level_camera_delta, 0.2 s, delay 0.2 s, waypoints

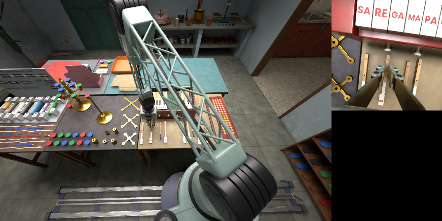R -127 966 539, 0 100 0, 100 0 2, 11. Base. Camera 1000, 0 81 59, 100 0 0

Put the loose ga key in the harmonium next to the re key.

R500478500500499500489 B500499500
